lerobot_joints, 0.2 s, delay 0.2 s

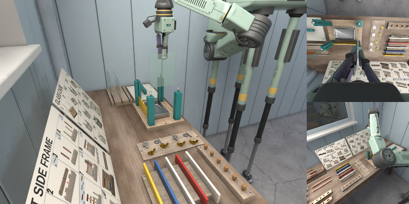R joints -77 109 60 105 -118 -111 141, 608 141 1075, 1 0 -100, -2 100 0, 3. Torso joints 618. Base. Camera 921 868 1252, -31 -84 -45, -94 35 -1
{"j1.pos": -77.4, "j2.pos": 109.5, "j3.pos": 60.2, "j4.pos": 104.9, "j5.pos": -117.9, "j6.pos": -111.2, "j7.pos": 140.6, "grip.pos": 3, "t1.pos": 617.7, "forward.pos": 0.0, "left.pos": 0.0, "turn_left.pos": 0.0}

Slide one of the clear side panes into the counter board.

{"j1.pos": -79.5, "j2.pos": 110.0, "j3.pos": 61.0, "j4.pos": 106.3, "j5.pos": -118.9, "j6.pos": -110.3, "j7.pos": 142.6, "grip.pos": 0, "t1.pos": 616.6, "forward.pos": 0.0, "left.pos": 0.0, "turn_left.pos": 0.0}
